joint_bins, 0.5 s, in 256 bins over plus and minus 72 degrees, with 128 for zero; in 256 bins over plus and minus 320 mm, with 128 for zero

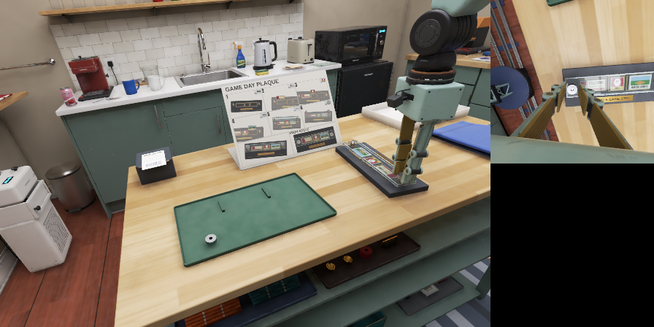R joints -3 46 112 0 21 -66, 743 35 67, 0 0 -100, 93 -36 0, 35. Torso joints 225. Camera 331 615 464, 83 -26 -50, -34 -94 -9

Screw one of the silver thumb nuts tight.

128 128 128 127 128 49 51 128
